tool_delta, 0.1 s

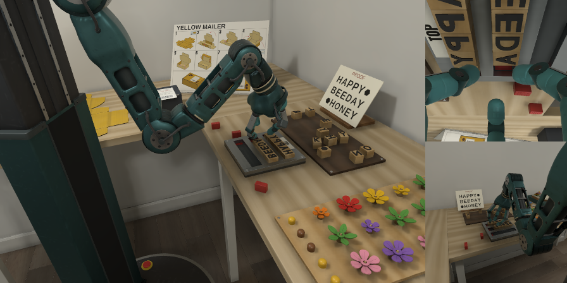R 102 404 768, -10 92 39, -96 -20 21, 37, tips 0 -28 152, 24 14 153, -22 13 151. Base. Camera 1317, -4 49 87, 100 9 0

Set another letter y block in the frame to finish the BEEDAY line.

R483462496500500500501t500500500i501500500m498501501 B500500500
